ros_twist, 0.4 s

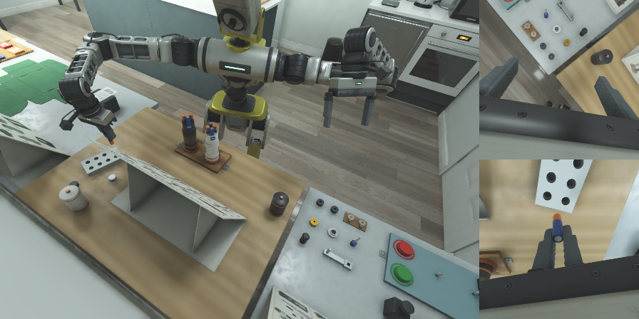R 384 -396 107, -16 3 -99, -14 -99 -1, 13. L 337 373 303, 45 16 -88, 34 -94 0, 110. Base. Camera 901 140 704, -65 -7 -75, -19 98 7

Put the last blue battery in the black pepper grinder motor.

right_twist: {linear: {x: -0.117, y: 0.208, z: 0.131}, angular: {x: 0.09, y: 0.00, z: 0.56}}
right_gripper: {position: 0.008}
left_twist: {linear: {x: 0.000, y: 0.000, z: 0.000}, angular: {x: 0.00, y: 0.00, z: 0.00}}
left_gripper: {position: 0.110}
cmd_vel: {linear: {x: 0.000, y: 0.000}, angular: {z: 0.000}}
